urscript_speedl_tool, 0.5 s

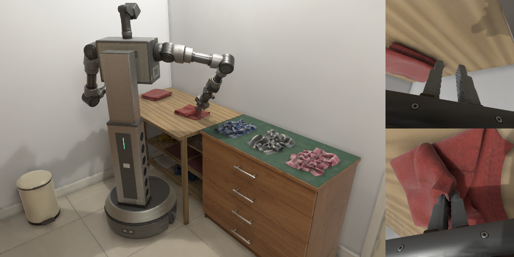R 29 840 2202, -32 81 49, 63 57 -53, 7. L -530 774 2455, 12 81 58, -98 0 20, 22. Base. Camera 1670, -1 41 91, 100 2 0

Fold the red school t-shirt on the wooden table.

speedl(in_tool([0.000, 0.007, 0.003, 0.01, -0.01, 0.00]), a=5) # right
rq_move(238) # right
speedl(in_tool([0.000, 0.000, 0.000, 0.00, 0.00, 0.00]), a=5) # left
rq_move(205) # left
set_base([0.000, 0.000, 0.000])
